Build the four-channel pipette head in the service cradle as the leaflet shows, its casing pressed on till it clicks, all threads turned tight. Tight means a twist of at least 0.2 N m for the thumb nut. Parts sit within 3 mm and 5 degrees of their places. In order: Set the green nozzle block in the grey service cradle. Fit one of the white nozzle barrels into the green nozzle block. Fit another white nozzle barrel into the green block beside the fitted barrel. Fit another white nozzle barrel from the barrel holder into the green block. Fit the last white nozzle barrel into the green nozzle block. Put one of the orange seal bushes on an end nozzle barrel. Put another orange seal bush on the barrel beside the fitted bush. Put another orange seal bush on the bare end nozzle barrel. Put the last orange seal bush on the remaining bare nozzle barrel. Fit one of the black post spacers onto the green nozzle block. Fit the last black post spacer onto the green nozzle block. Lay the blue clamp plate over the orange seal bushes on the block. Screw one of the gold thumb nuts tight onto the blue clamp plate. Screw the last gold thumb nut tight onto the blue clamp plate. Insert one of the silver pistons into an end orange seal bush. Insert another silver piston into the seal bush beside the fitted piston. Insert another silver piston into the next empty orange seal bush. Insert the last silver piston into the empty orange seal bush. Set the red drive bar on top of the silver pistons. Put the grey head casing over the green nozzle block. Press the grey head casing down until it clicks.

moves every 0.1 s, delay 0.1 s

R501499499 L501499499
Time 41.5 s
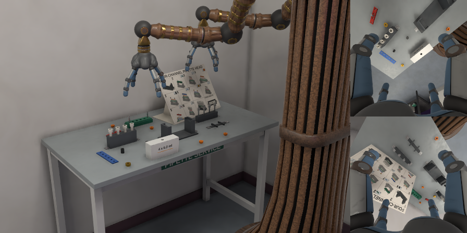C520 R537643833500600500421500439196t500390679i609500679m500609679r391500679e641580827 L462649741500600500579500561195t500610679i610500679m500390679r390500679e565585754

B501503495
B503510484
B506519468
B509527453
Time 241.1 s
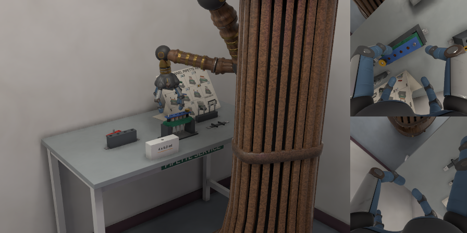C520 R623686820501600500439500579032t500475663i646500657m500526663r354500657e634647721 L486686785513599501443508418134t500577679i576500679m500424679r424500679e575625757

L461503491498478495500t500517500i519500500m500482500r482500500e459495530
L461504491497478496500t500517500i518500500m500482500r482500500e457495527
L461504492497479496500t500517499i518500499m500482499r482500499e456493525
L462504492497479495500t500512500i513500499m500486499r486500499e455491523
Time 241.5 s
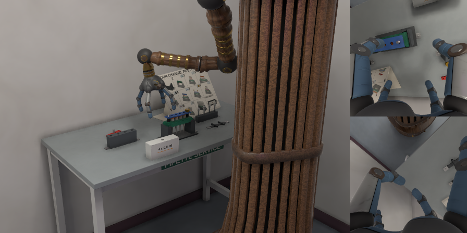C520 R623686820501600500439500579032t500475663i646500657m500526663r354500657e634647721 L469688781520598502474508404179t500600679i599500679m500401680r401500680e556622770

L463506492497479495500t500508500e454487524
L464511491496480496500t500503500e455480527
L470518493496483497500e460483520
L477525495497487498500e468492507
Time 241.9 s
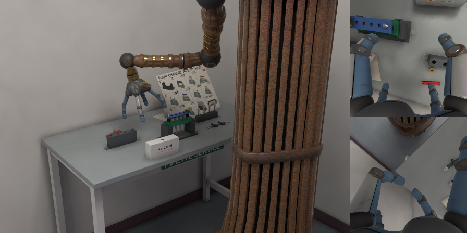C520 R622686820501600500439500579032t500475663i646500657m500526663r354500657e634647721 L453692778528596504505503400195t500610679i610500678m500390679r390500678e535616780

L487529497498492499500e479501498
L494528498499496500500e489504495
L499523499e496505495
L501517500
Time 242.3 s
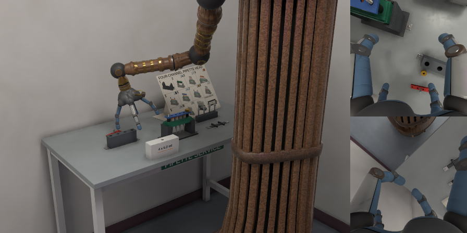C520 R622686820501600500439500579032t500475663i646500657m500526663r354500657e634647721 L447705777530595504516500401195t500610679i610500678m500390679r390500678e528617779

L502509499
hold
hold
hold
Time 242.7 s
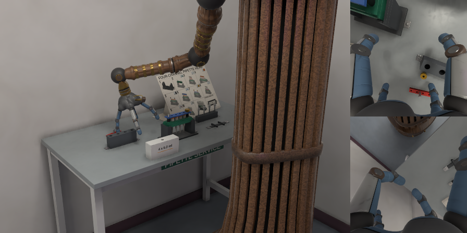C520 R622686820501600500439500579032t500475663i646500657m500526663r354500657e634647721 L447708777529596504515500401195t500610679i610500678m500390679r390500678e528618778

hold
hold
hold
L502498500
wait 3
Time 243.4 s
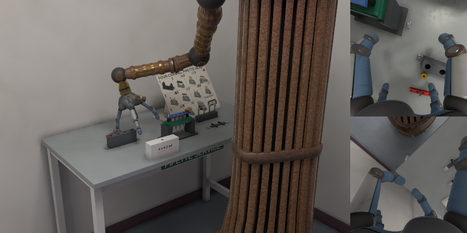C520 R622686820501600500439500579032t500475663i646500657m500526663r354500657e634647721 L448708777529596504515500401195t500610679i610500678m500390679r390500678e529618778

L501510499
L502519499
L505518500
L508510503
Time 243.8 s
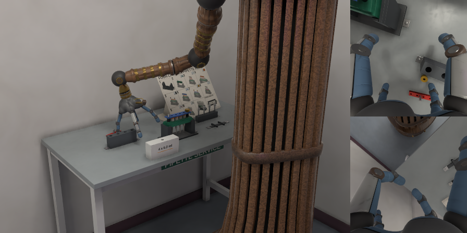C520 R622686820501600500439500579032t500475663i646500657m500526663r354500657e634647721 L448714778529596504515500401195t500610679i610500678m500390679r390500678e528619776

L512504505
L516500506e513497504
L517499506e514496505
L517499507
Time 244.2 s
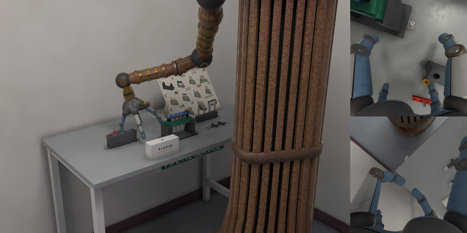C520 R622686820501600500439500579032t500475663i646500657m500526663r354500657e634647721 L454716780529596505515500401195t500610679i610500678m500390679r390500678e534619777

L516499507
L517499507
L517499506
L516498506
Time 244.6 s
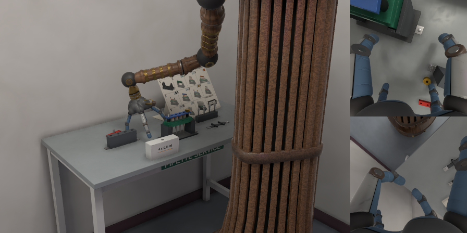C520 R622686820501600500439500579032t500475663i646500657m500526663r354500657e634647721 L461716783529596505515500401195t500610679i610500678m500390679r390500678e541618777

L513495505
L509491503
L503485500e503494507
L499481499
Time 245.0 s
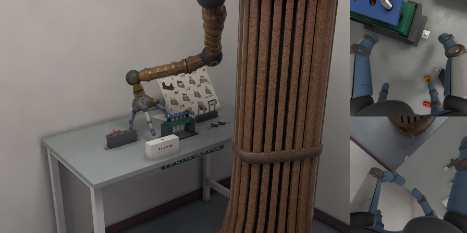C520 R623686820501600500439500579032t500475663i646500657m500526663r354500657e634647721 L465712785529596505515500401195t500610679i610500678m500390679r390500678e545617779

L499486499
hold
hold
hold
hold
